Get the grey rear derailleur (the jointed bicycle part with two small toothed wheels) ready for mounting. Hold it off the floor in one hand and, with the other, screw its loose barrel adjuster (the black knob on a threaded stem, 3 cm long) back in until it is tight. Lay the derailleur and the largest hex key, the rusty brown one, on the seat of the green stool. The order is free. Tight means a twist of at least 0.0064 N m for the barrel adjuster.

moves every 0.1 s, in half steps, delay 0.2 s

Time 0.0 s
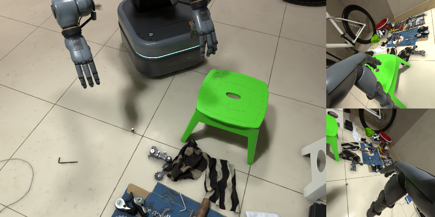C555 R433671414500600501539500408096t517487622i529606624m506607625r482607621e393641517 L536669451500600500460500592096t517513622i529394623m506393625r482393621e547670545

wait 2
Rr501490501
Rr504458495
Rr505437468
Rr504447448
Rr501475453
Rr500495475
Rr500500492
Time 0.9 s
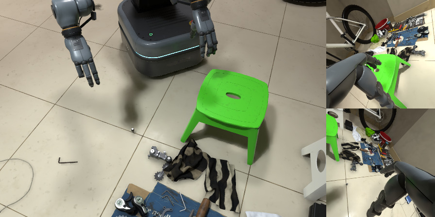C555 R433671414500600501539500408096t517487622i529606624m506607625r487545593e393641518 L536669451500600500460500592096t517513622i529394623m506393625r482393621e547670545

Rr500500497 Lr500501500
R511506492500504500500t500506502i499494501m500494500 L514496501t500495502i499506501m500506500r501506500e515502499
R530518480500512500500t500511502i499489501m500488500 L535490502500502500500t500489502i499511501m500512500r501512500e540502495
R549530465500520500500t500512502i499489501m500488500 L558486503500504500500i499511501m500512500r501512500e570500490
R563540456500524500500t500512500i499488500m500488500 L574480504500506500500t500489500i499512500m500512500r501512500e594496489
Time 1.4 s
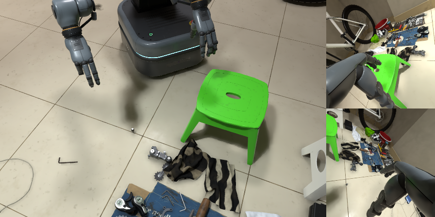C555 R434672413500600501538501408096t517488622i529605624m506606625r487540567e394642517 L537669451500600500460500592096t517512622i529395624m506394625r482395621e548670545

R572546448500528500500t500510500i499488500m500488500 L585476503500506500500t500490500i499512500m500512500r501512500e609488492
R578548446498530501500t500509500i499489500m500488500 L589474505500506500500t500490500i499511500m500512500r501512500e592484499
R578550446497530499500t500511500i499490500m500489500 L591474506500506500500t500488500i499511500m500512500r501512500e560488507
R579550445497530499500i500495500m500495500 L593474505501506502500t500489500i500505500m500505500r500505500e540492508
R579550445498530501500t500502500i500497500m500496500 L593474505500506500500t500491500i500505500m500505500r500505500
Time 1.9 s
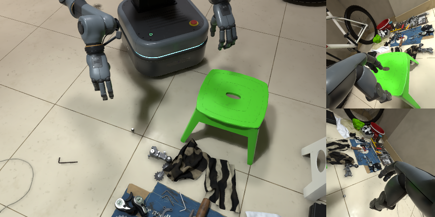C555 R449682403500600501519501402066t517504624i527586625m506588625r487540567e404651502 L554664452500600500464500593067t517496624i527414625m506412625r484413621e572668544

R581548444498530501500t500502500i500499500 L593474505500506500500t500498500i500503500m500502500
R582550445500532500500t500503500i500497500m500497500 L593474505500506500500t501486498i499511499m500507499
R580550446499532498500t501516498i499491499m500492498r500500497 L593474505500506500500t500500499i500501500m500501500
R579550445497530499500t500501500i500499500m500499500r500500499 L593474505499506498500t500486498i499508499m500505499r500501500
R579550445498530501500i500502500m500502500r500500501 L592474503499506498500t499505500i500496500m500499500
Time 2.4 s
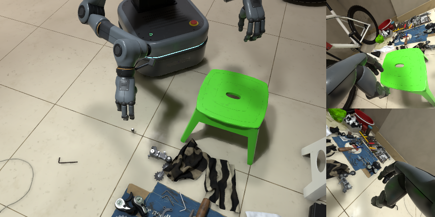C555 R471695388500600501491501400050t517513624i526579625m506579625r487540567e426660485 L579657454500600500470500595045t517484624i526423625m506422625r485422621e581665546

R573558450500528500500r500500502 L588474503500506500500t499504501
R560566459498524501500 L584476505500504500500
R537566476497516499500i500501500 L572480503500504500500
R515558490 L556484504
R501542497 L536488504499502498500
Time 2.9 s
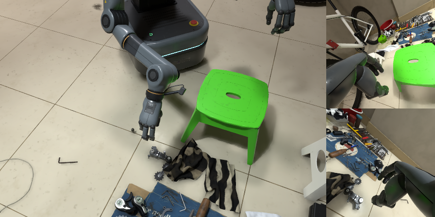C555 R493711374499600501462500407047t517515624i526578625m506579624r487540567e452658472 L606650456500600500476500597041t516482624i526424624m506424624r485423621e590661544

R500518500
L502500499
hold
L500500500
R498506501 L500504500
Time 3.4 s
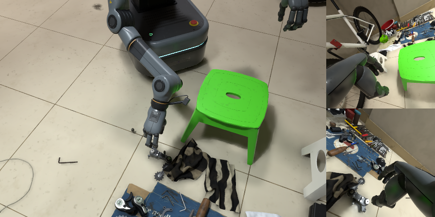C555 R495720372500600500460500408048t517514624i526579625m506579624r487540567e457657470 L614647457500600500478500598042t516483624i526424624m506424624r485423621e593659544

R498516501e499514498 L500516500e500516500
R500532500e499532498 L500532500e499532498
R500544500e499542498 L500546500e498544501
R500552500e504542498 L500552500e497546506
R500548500e502540499 L500548500e497544504
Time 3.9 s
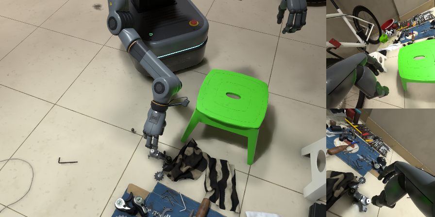C555 R495724372500600500460500408048t517514624i526579625m506579624r487540567e457661470 L614651456500600500478500598042t516483624i526424624m506424624r485423621e593663544

R500542500e502540499 L500542500e500540500
R500538500e500540500 L500538500e502540499
R500540500e500542500 L500540500e502540499
R500540500e500542500 L500540500e502542499
R500540500e500542500 L500540500e500542500
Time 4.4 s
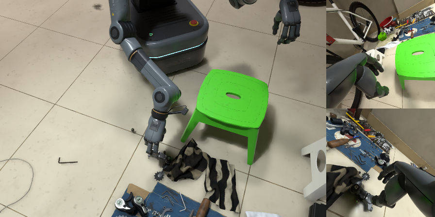C555 R495737372500600500460500408048t517514624i526579625m506579624r487540567e457672470 L614664457500600500478500598042t516483624i526424624m506424624r485423621e593674545

R500536500e498542501 L500534500e503540496
R500522500e496536500 L500522500e504532491
hold
hold
hold
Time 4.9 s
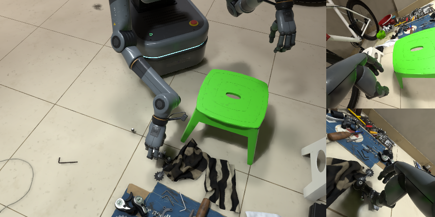C555 R495746372500600500460500408048t517514624i526579625m506579624r487540567e457683470 L614674456500600500478500598042t516483624i526424624m506424624r485423621e593685544

hold
hold
R499516503
R498534505
R498548505
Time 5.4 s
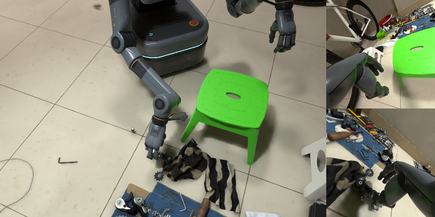C555 R495746372500600500460500408048t517514624i526579625m506579624r487540567e456683470 L614673456500600500478500598042t516483624i526424624m506424624r485423621e593685544

R499552503
R500548500
R500536500
R500518500500500500500
hold
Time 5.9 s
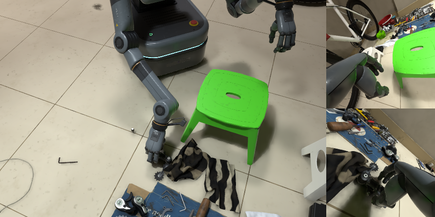C555 R495758373500600500460500408048t517514624i526579625m506579624r487540567e460683470 L614674456500600500478500598042t516483624i526424624m506424624r485423621e593685544

hold
Rt500504500i500497500m500498500
R500502500t500506500i500495500m500495500
hold
Rt500505499i500495500m500495500
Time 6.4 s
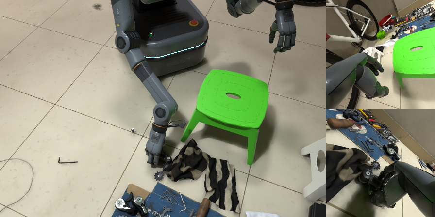C555 R495760373500600500460500408047t517515624i526578625m506579624r487540567e461682470 L614674456500600500478500598042t516483624i526424624m506424624r485423621e593685544

Rt500505499i500495500m500495500
Ri500495500m500495500
Rt500503500i500495500m500495500
Rt500498500i500495500m500495500
Ri500495500m500495500
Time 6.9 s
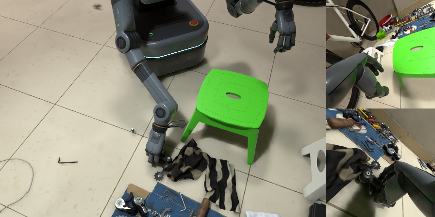C555 R495760373500600500460500408031t517522623i526570625m506571624r487540567e462682470 L614674456500600500478500598042t516483624i526424624m506424624r485423621e593685544

Ri499495500m500498500
Ri499495500m500501500
Ri499495500
Ri499494500
Rt500501500i500499500m500499500
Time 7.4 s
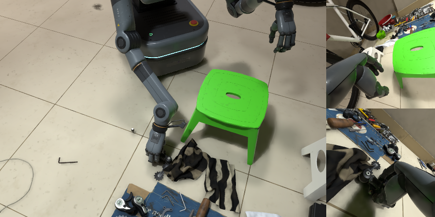C555 R495760373500600500460500408027t517520623i525563625m506567625r487540567e462682470 L614674456500600500478500598042t516483624i526424624m506424624r485423621e593685544

Rt501516497i499493497m500492497r500500498
Rt503530491i499486494m500486494r500500497
Rt504539485i498481491m500482492
Rm500484493r500500497
Rt504537485i498479491m500482492r500500497
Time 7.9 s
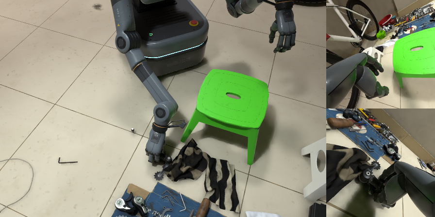C555 R495760373500600500460500408022t517523623i525560625m506565624r487540565e462682470 L614674456500600500478500598042t516483624i526424624m506424624r485423621e593685544

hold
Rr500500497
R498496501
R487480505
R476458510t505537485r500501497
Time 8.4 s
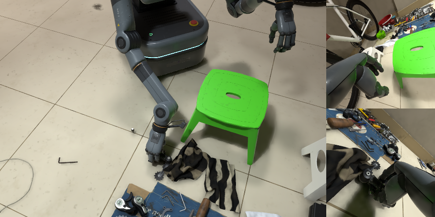C555 R495760373500600500460500408021t516524623i525560624m506565624r487540561e462682470 L614674456500600500478500598042t516483624i526424624m506424624r485423621e593685544

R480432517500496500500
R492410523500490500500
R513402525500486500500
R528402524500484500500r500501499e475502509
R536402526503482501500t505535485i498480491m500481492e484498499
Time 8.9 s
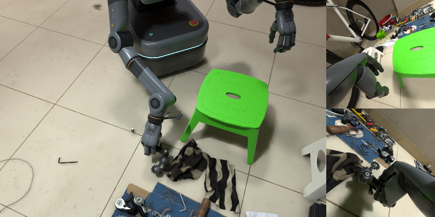C555 R491747377500600500463500407021t516524623i525559625m506565624r487541557e451686475 L614674456500600500478500598042t516483624i526424624m506424624r485423621e593685544

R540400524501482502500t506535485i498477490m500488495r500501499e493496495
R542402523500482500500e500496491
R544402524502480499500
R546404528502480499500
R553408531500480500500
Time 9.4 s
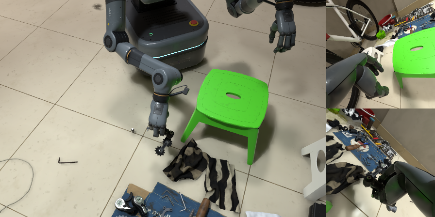C555 R500721384500600500478500402014t516528622i524558624m506558622r486543556e447686476 L614674456500600500478500598042t516483624i526424624m506424624r485423621e593685544

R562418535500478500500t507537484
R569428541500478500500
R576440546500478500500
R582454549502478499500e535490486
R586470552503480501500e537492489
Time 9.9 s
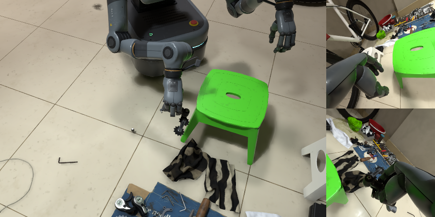C555 R515699393500600500497500400014t516527623i524558624m506558622r486543556e452685473 L614674456500600500478500598042t516483624i526424624m506424624r485423621e593685544

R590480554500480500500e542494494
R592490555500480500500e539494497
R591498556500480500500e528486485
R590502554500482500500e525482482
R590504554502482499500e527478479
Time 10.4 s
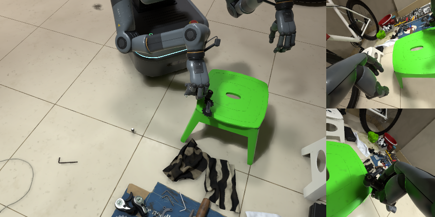C555 R536691406500600500515500401014t516527623i524558625m506558622r486543556e463683471 L614674456500600500478500598042t516483624i526424624m506424624r485423621e593685544

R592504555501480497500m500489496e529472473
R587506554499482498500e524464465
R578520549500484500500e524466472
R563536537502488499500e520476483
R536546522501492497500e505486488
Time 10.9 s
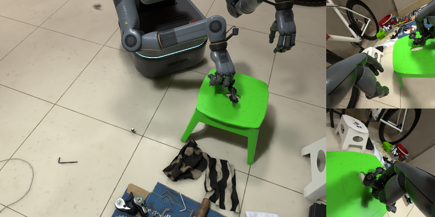C555 R562693424499600500534500406014t516527623i524558625m506558623r486543556e470676464 L614674456500600500478500598042t516483624i526424624m506424624r485423621e593685544

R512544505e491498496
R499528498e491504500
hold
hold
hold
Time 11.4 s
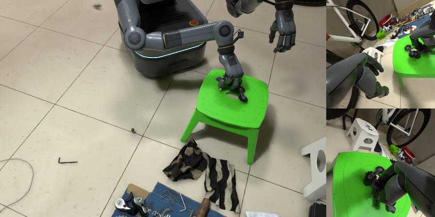C555 R571702429500600500540500408014t516527623i524558624m506558623r486543556e472672461 L614673456500600500478500598042t516483624i526424624m506424624r485423621e593685544

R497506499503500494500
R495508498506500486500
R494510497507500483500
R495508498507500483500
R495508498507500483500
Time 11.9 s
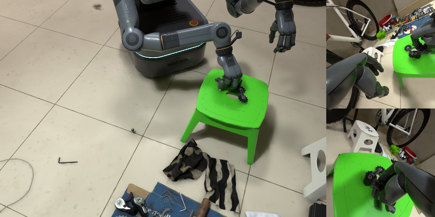C555 R571703429504600501540500408014t516527623i524558625m506558623r486543556e469674462 L614674456500600500478500598042t516483624i526424624m506424624r485423621e593685544

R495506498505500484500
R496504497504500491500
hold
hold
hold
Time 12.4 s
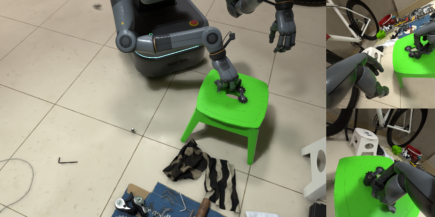C555 R570704429520598508540499408014t516528623i524558625m506558623r486543556e463678464 L614674457500600500478500598042t516483624i526424624m506424624r485423621e593685544

Rt504520494i499488496m500494497
R500500500500500500500t500501500i500499500m500499500
Rt500499500i500501500m500501500
Rt500499500i500501500m500502500
Rt500499500i500502500m500503500
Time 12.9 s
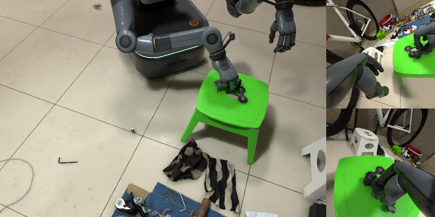C555 R570704429520598508540499408015t516527623i525559625m506558624r486543556e463678464 L614674457500600500478500598042t516483624i526424624m506424624r485423621e593685544

R500498500t500498500i500503500m500503500
Rt500493500i501511500m500510501r500499504
Rt501488500i502516500m500515501r500499505
Rt501488500m500514501r500499505
Rt501490499r500499506
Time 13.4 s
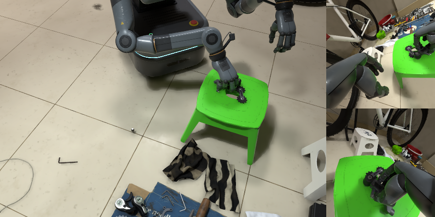C555 R570705429520598508540499408022t516523623i525561625m506561624r486543556e463678464 L614674456500600500478500598042t516483624i526424624m506424624r485423621e593685544

Rr500499505
Rr500499504
Rt500500501r500500502
R497500499t500501501
Rt500503501r500500501
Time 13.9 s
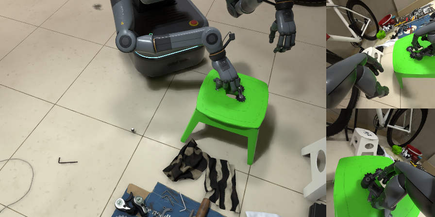C555 R570704429520598508540499408051t517509623i526577625m506577625r487540565e463678464 L614674456500600500478500598042t516483624i526424624m506424624r485423621e593685544

R496502500t500504501
R495500498t500504500
R495500498t499504500
R496500497t499504500
R497500499t499503500
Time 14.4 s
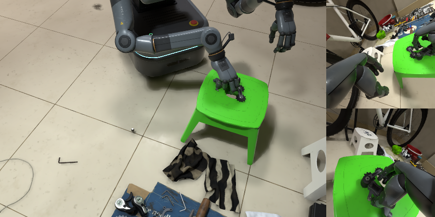C555 R569704428520598508540499408048t517512624i526577625m506577625r487540567e462678464 L614674457500600500478500598042t516483624i526424624m506424624r485423621e593685544

R496500500
R495500498
hold
hold
hold
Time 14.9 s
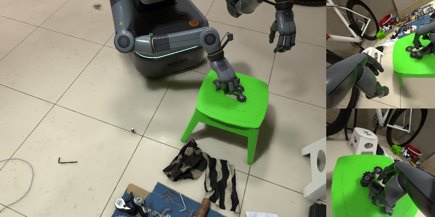C555 R568705428520598508540499408045t517515624i526577625m506577625r487540567e461678465 L614674457500600500478500598042t516483624i526424624m506424624r485423621e593685544

R499480503
R498458505t500501499
R492436502499500503500t500500499e503482480
R480430497498502505500e501478477
R454440490498506513500t500501501e489480479
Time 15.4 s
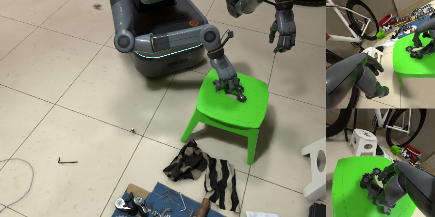C555 R568702428520598508540499408045t516515624i526577625m506577625r487540567e461677464 L614674456500600500478500598042t516483624i526424624m506424624r485423621e593685544

R430460487494508519500t500501501
R422476485493508522500
R426486485495508521500
R439492487497506515500
R456494489498504513500
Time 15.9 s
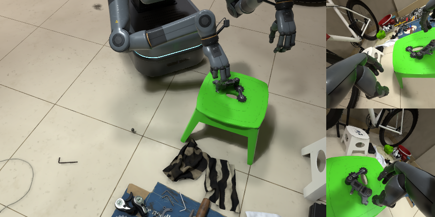C555 R556687426511599503536499407044t517516624i526577625m506577625r487540567e457673459 L614674456500600500478500598042t516483624i526424624m506424624r485423621e593685544

R477496494
R493498499499502503500
hold
hold
hold
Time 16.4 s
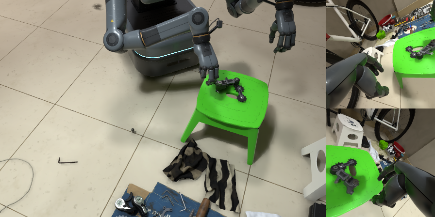C555 R544685423500600500532500405043t517517624i526577625m506577625r487540567e452672458 L614674456500600500478500598042t516483624i526424624m506424624r485423621e593685544

Rt500497500i500505501m500496498
Rt500488501i501514502m500483488
Rt500478500i502523500m500470469
Rt500475498i502521498m500472461
Rt500481497i501515497m500484467
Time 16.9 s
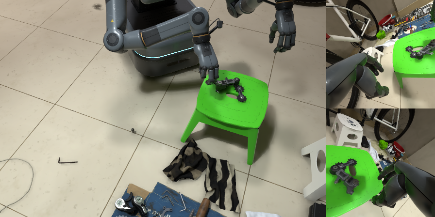C555 R544685423500600500531500405047t517513624i527582626m506571622r487540567e453672458 L614674457500600500478500598042t516483624i526424624m506424624r485423621e593685544

Rm500498482
Rm500498492
Rm500500495
R496502500t501502501i500498501 L497500499
R480512497500502500500t500508502i499492501 L486500494
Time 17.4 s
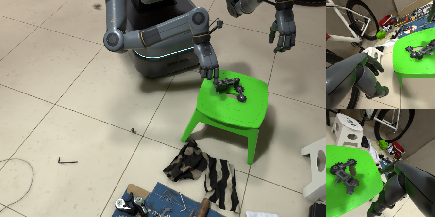C555 R544685423500600500531500405071t516487622i529605624m506545579r487540567e453672458 L614674457500600500478500598042t516483624i526424624m506424624r485423621e593685544

R461524491500504500500t500511502i499489501m500500499 L473502487
R442536485500506500500t500513501i499488500 L465504480
R428544484500508500500i499488500e431508523 L459506479500498500500
R421548483500508500500t500506500i499488500 L453506475
R418550482500508500500i499488500 L448506473
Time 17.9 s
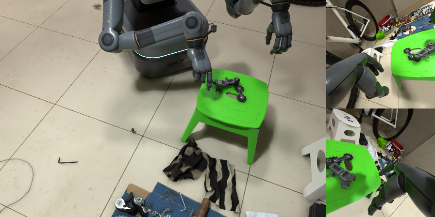C555 R538689422500600500530500405058t517494623i528596625m506544575r487540567e445674461 L611674455500600500478500598042t516483624i526424624m506424624r485423621e592685542

R416552481500508500500t500503498i499488500 L446506470500498500500
R416552481500510500500t500508499i499488500 L443508469
R416552481500510500500t500511500i499488500 L441508470500498500500
R417552480501508502500t500511500i500495500e436488538 L441508470
R417550480499508503500t500510500i500496500e440484536 L441506470
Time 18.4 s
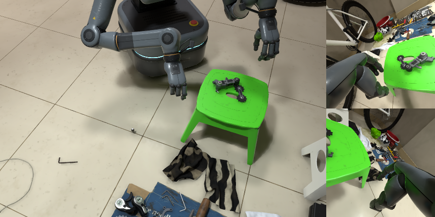C555 R514704416500600500521500402037t517506624i526575625m506544575r487540567e425676470 L595676446500600500476500597042t516483624i526424624m506424624r485423621e588686537

R416552481498510501500t500509500i500498500e445484538 L440506468501498502500
R416552483500510500500t500510500 L443508469
R416550481500508500500t500507499i499490498m500500499r500500499 L443508469498498501500
R416550481500508500500t500501500i500499500m500501500r500499500 L444510471
R417552480500508500500t500502500i500499500m500501500r500500501 L444512471
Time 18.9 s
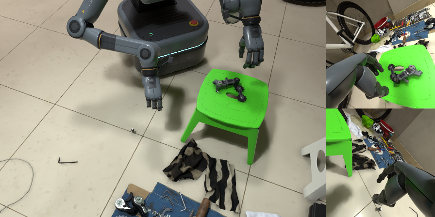C555 R491718410500600500513500401018t517521624i525567625m506544575r487540567e409672481 L580678437500600501475499597042t516483624i526424624m506424624r485423621e583686529

R417554480500510500500i501505501m500500501r500500501 L450520474500498500500
R424556484498508501500 L462526479e498498492
R442566488498506501500m500499500 L472530485e504500500
R461572491500504500500 L481532490e499504507
R482564496 L488534495
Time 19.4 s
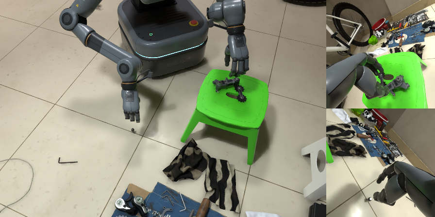C555 R469733405500600501505501400013t517525624i525566625m506544575r487540567e401669489 L566683430500600500473500596042t516483624i526424624m506424624r485423621e579685524

R496548500 L497528499
R500526500 L501518502
hold
R500500500
hold
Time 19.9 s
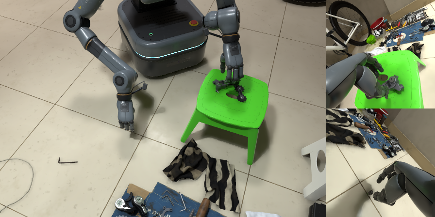C555 R464747404500600501504501400013t517526624i525567625m506544575r487540567e404673491 L564690428500600500473500596042t516483624i526424624m506424624r485423621e579686527

R501502502 L500502500
R500520504e503504501 L500516500
R497540508e509510504 L500532500
R499548507e514516506 L500546500
R499542503 L501550502
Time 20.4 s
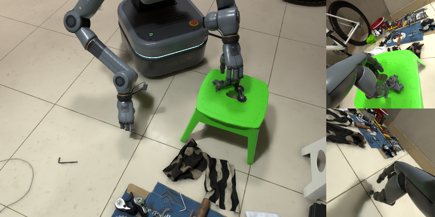C555 R464749404500600501503501400013t517526624i525567625m506544575r487540567e404674492 L564691428499600500473500596042t516483624i526424624m506424624r485423621e579687528

R500524500 L501546502
L500536500
R500500500 L500520500
hold
hold
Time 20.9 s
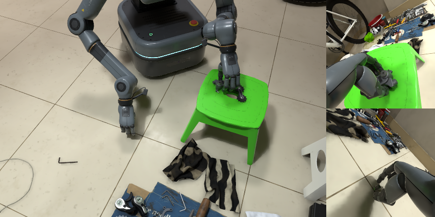C555 R464758405500600501503501400013t517526624i525567625m506544575r487540567e407677492 L563702428499600500473500596042t516483624i526424624m506424624r485423621e578689533

hold
Lt501494499i500504500m500504500r500505500
Lt501494499
L500500500t500494500i500504500m500504500r500505500
Lt500501500i500504500m500504500r500505500
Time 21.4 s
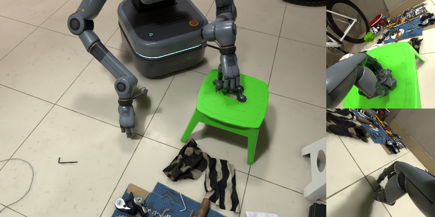C555 R464758405500600501503501400013t517526624i525567625m506544575r487540567e407677493 L564704428500600500473500596041t516482624i526425624m506424624r485424621e578689533

Li500504500m500504500r500505500
Li500504500m500504500r500505500
Li500504500m500504500r500505500
Li500499500m500504500r500505500
Lm500504500r500505500
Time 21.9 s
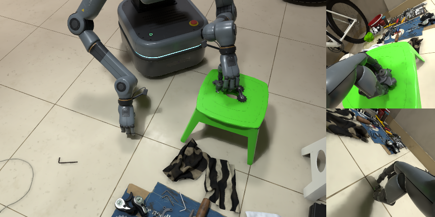C555 R464758405500600501503501400013t517526624i525567625m506544575r487540567e407677493 L564704428500600500473500596032t517480623i526431624m506431624r486433621e578689533

Lm500504500r500505500
Lm500504500r500505500
Lt500493499i500504499m500501499r500499500
Lt501482497i499509498m500503498
Lt502481496i499510498m500503498
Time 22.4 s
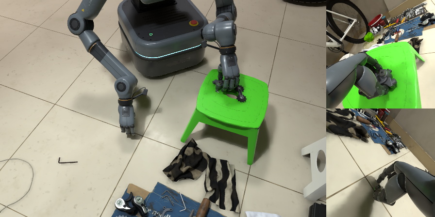C555 R464758405500600501503501400013t517526624i525567625m506544575r487540567e407677493 L564704428500600500473500596030t517480623i526430624m506436625r486440621e578689533

Lt502482496i499509498m500506498
Lt502480494i499512497m500507497
Lt502476493i499514496m500508497
hold
Lt503474492i499516495m500510497r500502500
